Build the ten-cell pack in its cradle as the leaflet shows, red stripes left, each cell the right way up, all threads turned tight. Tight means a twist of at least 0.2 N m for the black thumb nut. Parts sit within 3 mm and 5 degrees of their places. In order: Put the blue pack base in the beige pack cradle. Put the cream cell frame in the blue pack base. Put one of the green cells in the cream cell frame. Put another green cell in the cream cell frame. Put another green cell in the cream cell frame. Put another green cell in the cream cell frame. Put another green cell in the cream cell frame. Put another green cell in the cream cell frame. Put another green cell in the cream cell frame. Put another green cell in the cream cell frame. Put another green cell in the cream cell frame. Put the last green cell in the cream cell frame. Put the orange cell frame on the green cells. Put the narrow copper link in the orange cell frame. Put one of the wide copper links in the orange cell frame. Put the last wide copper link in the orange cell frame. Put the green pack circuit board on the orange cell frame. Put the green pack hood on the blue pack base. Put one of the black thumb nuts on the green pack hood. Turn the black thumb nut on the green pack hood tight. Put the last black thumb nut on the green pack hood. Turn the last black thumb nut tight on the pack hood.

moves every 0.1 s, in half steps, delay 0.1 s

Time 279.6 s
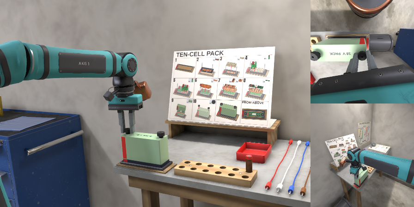C511 R472575519500600500409500542024

R497498499500650500500
R497498499500652500500
R497498499500652500500
R497498499500652500500
R497498499500648500500
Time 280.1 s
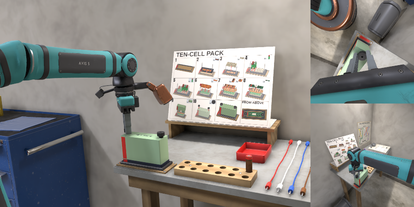C511 R472575519500600500489500599024

R497498499500632500500
R497498499500614500500
R497498499500602500500
R497498499500596500500
R497498499500594500500
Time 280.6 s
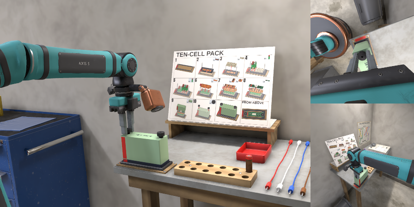C511 R472575519500600500567500575024

R497498499500588500500
R497498499500566500500
hold
hold
hold
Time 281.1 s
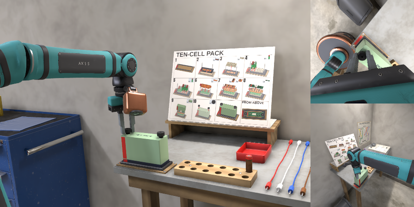C511 R472575519500600500593500538024

hold
hold
R499498498500504500510
R499498498500504500509
hold
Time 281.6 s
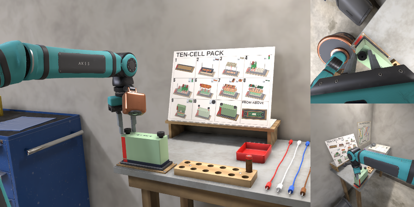C511 R472575519500600500593500536033

hold
hold
R497498499
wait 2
R497486499
R499472498
R497446497
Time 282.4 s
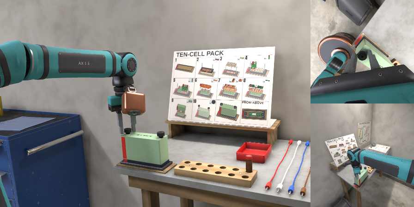C511 R472575519500600500594500535033

R495422493500500500506
R487400483
R479386472500500500509
R466386455
R457392443500500500509
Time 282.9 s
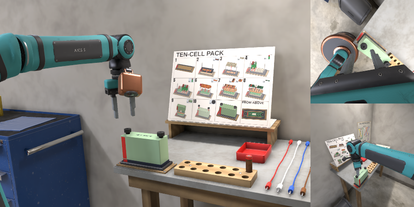C511 R470556516500600500594500535048

R450406436
R450420436501500502503
R458442445
R469460458
R482478475
